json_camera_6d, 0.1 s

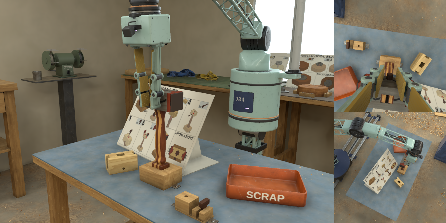R -52 -36 932, 4 96 28, -74 -16 66, 32. Base. Camera 463, 0 -97 -23
{"arm": {"position": [-0.052, -0.036, 0.932], "rotation": [-0.673, 0.232, -0.703, -0.739, -0.157, 0.656], "gripper": 0.032}, "base": [0.000, 0.000, 0.000]}

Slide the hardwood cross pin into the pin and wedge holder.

{"arm": {"position": [-0.052, -0.036, 0.932], "rotation": [-0.673, 0.232, -0.703, -0.739, -0.156, 0.656], "gripper": 0.011}, "base": [0.000, 0.000, 0.000]}
